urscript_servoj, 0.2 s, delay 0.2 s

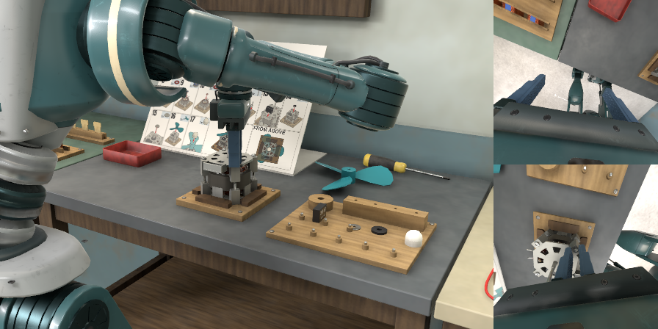R joints 58 59 -64 131 -104 99 -37, 337 -219 105, 0 -1 -100, -97 -24 0, 13. L joints 106 58 -86 132 -72 97 -105, 320 200 245, 0 0 -100, 0 -100 0, 110. Torso joints 384. Base. Camera -601 -594 435, 89 33 -32, 35 -93 1
servoj([1.0116, 1.0216, -1.1206, 2.2834, -1.8182, 1.7309, -0.6381]) # right
rq_move(224) # right
servoj([1.8467, 1.0146, -1.5072, 2.2963, -1.2624, 1.6941, -1.8360]) # left
rq_move(0) # left
set_torso([0.384])
set_base([0.000, 0.000, 0.0000])

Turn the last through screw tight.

servoj([1.0486, 1.0320, -1.1634, 2.2862, -1.8108, 1.7071, -1.4779]) # right
rq_move(254) # right
